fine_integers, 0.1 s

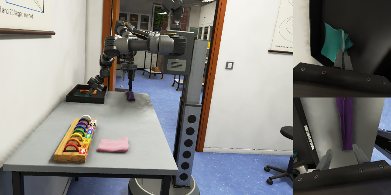R 343 -120 152, 0 1 -100, -98 -22 0, 61. L 615 2 35, 53 3 -85, -85 -4 -53, 3. Base. Camera 304 1627 464, -6 -97 -25, -100 4 9
34304,-12011,15161,-24500,19569,24,6096,61535,196,3471,-19476,18481,-5282,262,0,0,0

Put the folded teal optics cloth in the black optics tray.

34300,-12006,15163,-24500,19569,24,6096,61032,212,3033,-19461,18456,-5351,10,-1,0,-6
